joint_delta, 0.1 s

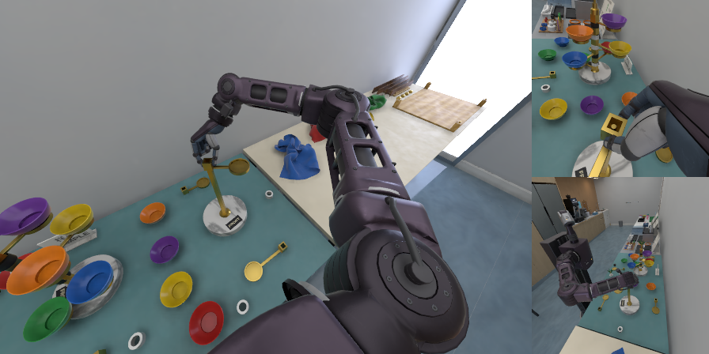R joints 93 50 -91 85 128 -69 -15, 492 -132 300, -44 22 -87, 58 81 -9, 9, tips 13 24 104, 13 54 105, 6 38 53, -8 36 47, -18 35 43. Torso joints 672. Base. Head -37 49. Camera 114 -48 650, 52 -39 -76, -60 -80 0

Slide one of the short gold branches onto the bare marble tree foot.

R489499499497496506493491t505535483i507468482m500500501r500500500l500500500 B500500500
